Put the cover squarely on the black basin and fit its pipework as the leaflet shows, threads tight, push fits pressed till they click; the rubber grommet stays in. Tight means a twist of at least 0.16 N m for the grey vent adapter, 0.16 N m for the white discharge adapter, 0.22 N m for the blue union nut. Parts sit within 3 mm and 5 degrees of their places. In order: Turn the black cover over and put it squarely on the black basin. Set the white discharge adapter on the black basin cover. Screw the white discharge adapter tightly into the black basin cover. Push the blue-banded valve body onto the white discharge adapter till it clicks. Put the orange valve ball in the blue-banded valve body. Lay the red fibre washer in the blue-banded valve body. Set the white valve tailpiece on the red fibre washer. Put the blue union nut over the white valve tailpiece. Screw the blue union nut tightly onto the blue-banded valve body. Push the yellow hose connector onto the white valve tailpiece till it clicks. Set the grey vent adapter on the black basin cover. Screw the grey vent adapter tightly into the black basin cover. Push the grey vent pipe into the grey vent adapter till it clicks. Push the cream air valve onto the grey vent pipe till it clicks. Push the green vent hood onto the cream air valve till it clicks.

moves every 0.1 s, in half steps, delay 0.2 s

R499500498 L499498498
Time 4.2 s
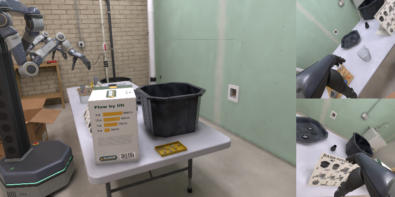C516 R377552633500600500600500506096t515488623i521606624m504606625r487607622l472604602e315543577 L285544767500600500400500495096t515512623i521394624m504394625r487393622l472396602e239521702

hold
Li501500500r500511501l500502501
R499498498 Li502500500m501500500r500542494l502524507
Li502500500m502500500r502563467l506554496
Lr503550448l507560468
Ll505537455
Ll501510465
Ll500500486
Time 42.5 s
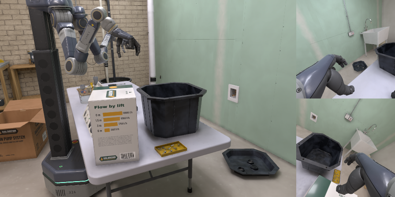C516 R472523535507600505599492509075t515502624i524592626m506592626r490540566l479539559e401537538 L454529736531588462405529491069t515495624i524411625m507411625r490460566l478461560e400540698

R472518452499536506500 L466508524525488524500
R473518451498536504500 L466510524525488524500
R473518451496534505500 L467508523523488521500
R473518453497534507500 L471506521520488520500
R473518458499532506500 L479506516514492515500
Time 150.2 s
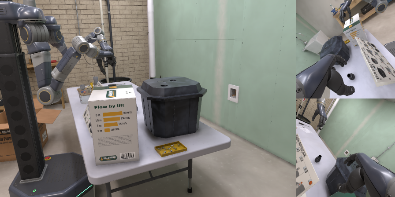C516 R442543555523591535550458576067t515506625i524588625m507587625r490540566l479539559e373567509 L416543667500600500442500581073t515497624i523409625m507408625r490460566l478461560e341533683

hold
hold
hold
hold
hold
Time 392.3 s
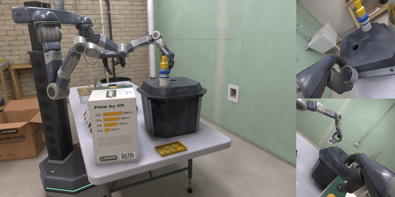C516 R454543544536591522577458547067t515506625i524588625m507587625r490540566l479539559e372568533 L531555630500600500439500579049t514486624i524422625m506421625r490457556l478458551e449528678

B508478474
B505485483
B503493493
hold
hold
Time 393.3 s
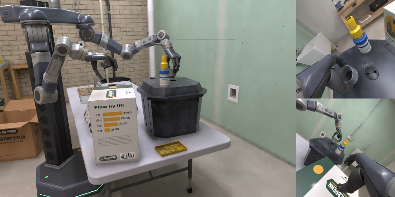C516 R448543517538591517582458538067t515506625i524588625m507587625r490540566l479539559e366568515 L535555593500600500449500586049t516486624i524421625m506422625r490457556l478458551e459528650

hold
L503506505
L508514509
L510518508
L508520505
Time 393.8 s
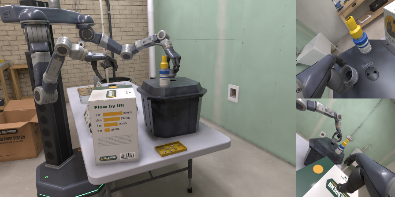C516 R448543516538591517582458538067t515506625i524588625m507587625r490540566l479539559e366568515 L535555593500600500449500586049t515486624i524421625m506421625r490457556l478458551e459528650

L502522503
L498520501
L497512499
hold
hold
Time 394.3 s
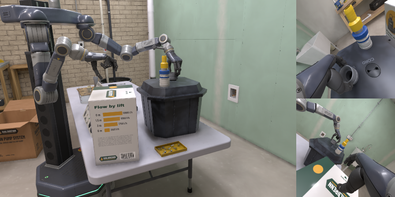C516 R448543516538591518582458538067t515506625i524588625m507587625r490540566l479539559e366568515 L537561595500600500449500586049t514486624i524421625m506421625r490457556l478458551e459530649

Lt501483497i499508499m500508498
Lt500494500i500503500m500503500
Lt500501500i500499500m500499500
Lt500502500i500498500m500498500
Lt500502500i500496500m500496500
L498500501t500503500i500496500m500495500
Lt501505500i500495500m500494500r500502503l501502503
Lt501503500m500496500r500502506l501503505
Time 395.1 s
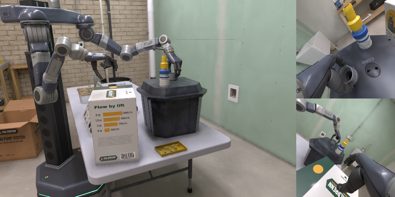C516 R448543516538591518582458538067t515506625i524588625m507587625r490540566l479539559e366568515 L537562594500600500449500586055t514489624i524419625m506419626r490457556l478458551e459530649

Lr500500505l500501503
Lr500500503l500501505
L497498499500494500500i499499500r500500502
L497498499500458500500r500500502l501501504
L497500499500422500500r500500502e472544497
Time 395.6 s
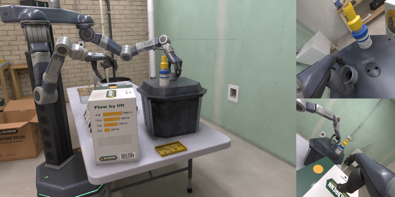C516 R448543516538591517582458538067t515506625i524588625m507587625r490540566l479539559e366568515 L537562594500600500449500586063t515493624i524415625m506414626r490458562l478460556e459530649

L496498500500406500500r500500502
L496498498500402500500
L499498498502400499500r500501501
L499498498502398499500r500501501
L497500499500398500500
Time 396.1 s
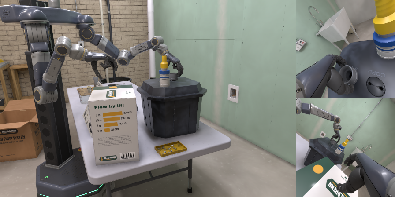C516 R448543517538591517582458538067t515506625i524588625m507587625r490540566l479539559e366568515 L537562595499600499406500535064t515493624i523414625m506414626r490459565l479461559e453538647

L497498499500400500500e531476433
L497498499503432501500
L497498499503472501500t500497500i500502500m500503500
Lt500489500i500511500m500511500
Lt500488500i500512500m500512500
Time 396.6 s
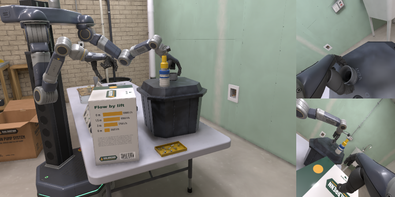C516 R448543516538591518582458538067t515506625i524588625m507587625r490540566l479539559e366568515 L537562594501600499413500452064t515493624i523414625m506414626r490460566l479461560e458536633

Lt500499500i500501500m500501500
Lt500498500i500499500m500500499r500500499l500500498
Lr500500497
Lt500495499i500502499m500503499l501500497
Li500503500r500500497l501499498
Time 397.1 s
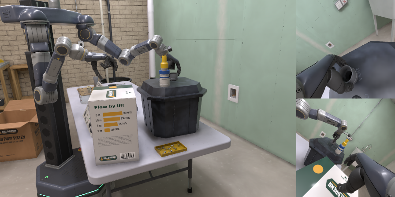C516 R448543516538591518582458538067t515506625i524588625m507587625r490540566l479539559e366568515 L537562594500600500414500449053t515487625i524419626m506419626r490460565l479461559e459535632

Lm500504500r500499498
Lt500497500l500499499
Lr500499499
Lt500496500l500500499
L496498500
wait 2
L497498502500546500500
L497500502500592500500
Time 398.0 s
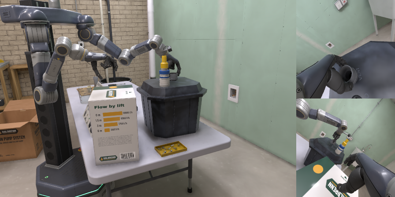C516 R448543516538591518582458538067t515506625i524588625m507587625r490540566l479539559e366568515 L537562594500600500414500449051t515486624i524420626m506419626r490459561l479460555e459535632

L497498502500608500500e475516568
L498498501500610500500
L498500501498606501500
L498498501497602499500
L497498499497600499500e521462515
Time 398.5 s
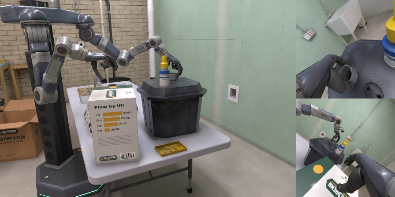C516 R448543517538591518582458538067t515506625i524588625m507587625r490540566l479539559e366568515 L537562594499600501405499532051t516486624i524420626m506419626r490459561l479460555e454539645

L498498501498600501500
L499498503500592500500
L498498501499580498500
L498498501499572498500
L497498499499554498500t499498500i500501500m500501500
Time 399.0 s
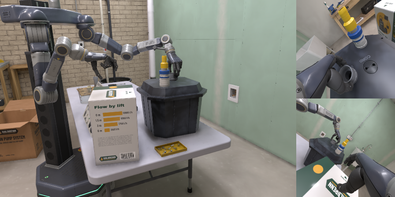C516 R448543516538591518582458538067t515506625i524588625m507587625r490540566l479539559e366568515 L537562595499600500467499594051t516486624i524420626m506420626r490459561l479460555e460528647

L497498499499526498500t499500500i500501500m500501500
L498498501500490500500t500501500i500498500m500498500
L498498501500456500500t500503500i500497500m500497500e477540538
L498498501500436500500t500503500i500495500m500496500
L496500498500424500500i500497500m500497500e458570527
